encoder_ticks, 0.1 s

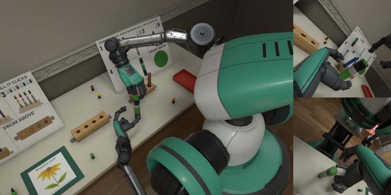R joints 117 0 -113 56 -33 107 52, 453 26 1007, 0 -1 -100, -100 -2 0, 48, tips 15 15 124, 24 78 125, 6 78 125, -10 40 66, -21 39 60. L joints -15 13 -4 122 86 -29 16, 443 72 898, 26 -97 -1, -97 -26 0, 66, tips 15 -7 124, 24 -87 126, 6 -87 125, -10 -40 66, -21 -39 60. Torso joints 229. Base. Camera -38 385 1663, 50 -42 -75, -66 -75 -1
3382,2042,764,2689,1672,3266,2645,48,15,15,124,24,78,125,6,78,125,-10,40,66,-21,39,60,1879,2196,2005,3433,3032,1719,2226,66,15,-7,124,24,-87,126,6,-87,125,-10,-40,66,-21,-39,60,229,0,0,2048

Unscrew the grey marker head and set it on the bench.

3382,2045,765,2692,1674,3262,2652,48,15,16,124,24,78,125,6,78,125,-10,40,66,-21,39,60,1879,2197,2005,3433,3029,1719,2229,66,15,-7,124,24,-87,126,7,-87,125,-10,-41,66,-21,-39,59,228,0,0,2048
